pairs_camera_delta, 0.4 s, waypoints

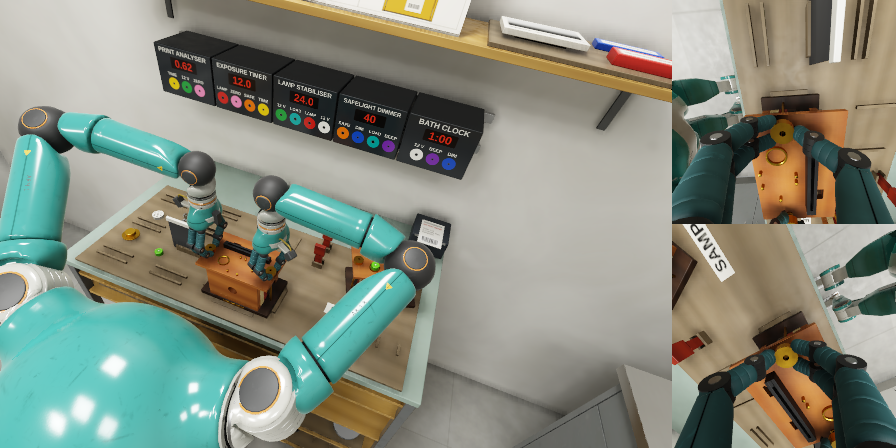R -156 110 842, -12 72 68, -71 41 -57, 15, tips 0 -17 145, 12 15 146, -12 16 146. L -314 56 869, -13 72 68, 44 -57 69, 16, tips 0 17 145, 12 -17 146, -12 -15 145. Base. Camera 823, 13 -72 -68

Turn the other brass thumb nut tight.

R: position x=+0 y=+1 z=-1 rotation rx=-5.8 ry=+33.5 rz=+32.0 grip=-14 thumb thumb_x=+0 thumb_y=+10 thumb_z=-4 index index_x=+0 index_y=-7 index_z=-3 middle middle_x=+0 middle_y=-8 middle_z=-3 | L: position x=+1 y=+1 z=-1 rotation rx=-6.2 ry=+35.5 rz=+33.1 grip=-14 thumb thumb_x=+0 thumb_y=-10 thumb_z=-4 index index_x=+0 index_y=+8 index_z=-3 middle middle_x=+0 middle_y=+6 middle_z=-2 | base forward=+0 left=+0 turn_left=+0.0
